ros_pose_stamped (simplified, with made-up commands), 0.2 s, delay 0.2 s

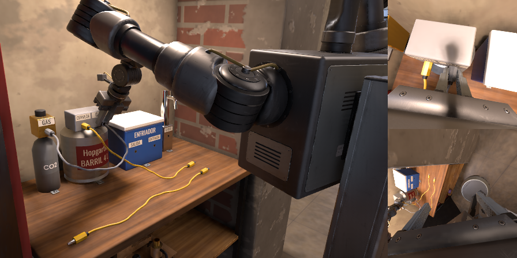R 246 -357 492, 27 28 -92, -59 -71 -39, 110. L 664 331 225, 45 28 -85, 27 -95 -17, 18. Camera -337 618 534, 79 -53 -31, -55 -84 5
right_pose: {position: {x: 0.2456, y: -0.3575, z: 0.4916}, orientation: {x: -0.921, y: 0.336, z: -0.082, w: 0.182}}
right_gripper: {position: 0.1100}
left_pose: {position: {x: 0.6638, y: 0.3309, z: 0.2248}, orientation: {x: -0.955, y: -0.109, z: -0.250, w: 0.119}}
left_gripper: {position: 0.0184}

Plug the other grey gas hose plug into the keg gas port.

right_pose: {position: {x: 0.2522, y: -0.3560, z: 0.4908}, orientation: {x: -0.921, y: 0.336, z: -0.080, w: 0.180}}
left_pose: {position: {x: 0.6612, y: 0.3298, z: 0.2235}, orientation: {x: -0.954, y: -0.113, z: -0.253, w: 0.118}}
left_gripper: {position: 0.0092}
